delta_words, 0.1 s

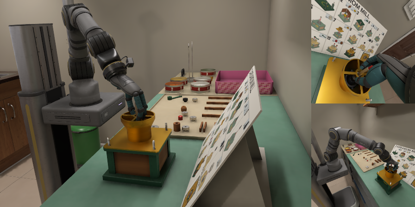R -65 237 692, 8 100 4, 60 -1 -80, 19, tips 12 24 104, 19 57 105, 5 55 105. Base. Camera 1203, -2 29 96, 100 6 0

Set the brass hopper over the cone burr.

R up 1 tipaway 0 close 15t503524491i500491497m499485493 B500500500
